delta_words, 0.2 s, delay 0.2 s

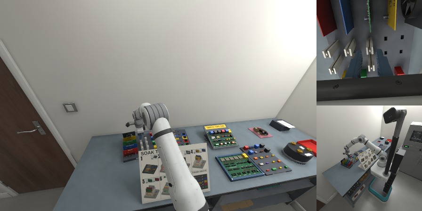R -151 670 650, -1 100 0, -28 -1 96, 26. Base. Camera 791, 0 49 87, 100 0 0

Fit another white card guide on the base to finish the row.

R down 30 tipaway 0 B500500500
